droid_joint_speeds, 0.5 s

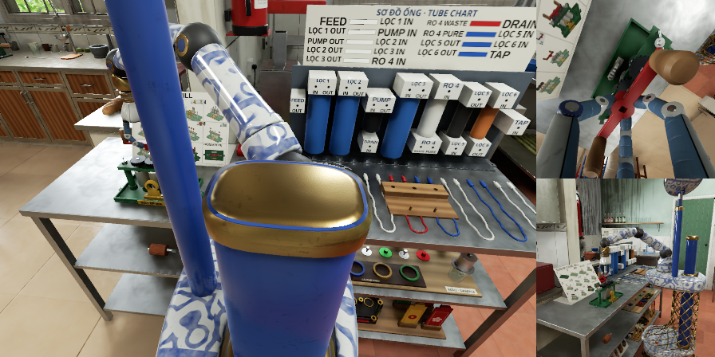R joints -44 51 22 61 -19 72 -117, 405 482 204, 1 -2 -100, -100 -2 -1, 25, tips 0 -25 146, 17 10 146, -15 9 146. Torso joints 581. Base. Camera -346 -3 649, 80 9 -59, 11 -99 0

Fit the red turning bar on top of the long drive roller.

[-0.01, 0.01, 0.00, 0.01, -0.01, -0.03, 0.01, 0.92, 0.000, 0.000, 0.000, 0.000, 0.000, 0.000, 0.000, 0.000, 0.000, 0.000, 0.000, 0.000, 0.000]
